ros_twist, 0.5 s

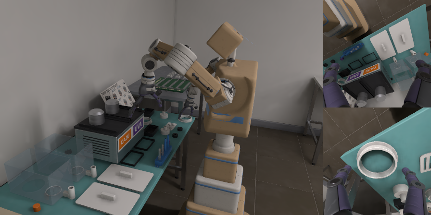R 363 -516 39, 22 -13 -97, 50 87 0, 124, tips 0 -71 146, 0 70 147. L 348 330 396, 7 -4 -100, 42 91 0, 126, tips 0 94 133, 0 -94 134. Base. Camera -94 1369 868, 31 -88 -37, -94 -34 3

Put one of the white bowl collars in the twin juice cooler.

right_twist: {linear: {x: -0.001, y: 0.001, z: -0.033}, angular: {x: 0.00, y: 0.01, z: 0.00}}
right_gripper: {position: 0.118}
right_thumb: {thumb_x: 0.000, thumb_y: 0.011, thumb_z: -0.001}
right_index: {index_x: 0.000, index_y: -0.009, index_z: 0.000}
left_twist: {linear: {x: 0.000, y: 0.000, z: 0.000}, angular: {x: 0.00, y: 0.00, z: 0.00}}
left_gripper: {position: 0.126}
left_thumb: {thumb_x: 0.000, thumb_y: 0.000, thumb_z: 0.000}
left_index: {index_x: 0.000, index_y: 0.000, index_z: 0.000}
cmd_vel: {linear: {x: 0.000, y: 0.000}, angular: {z: 0.000}}
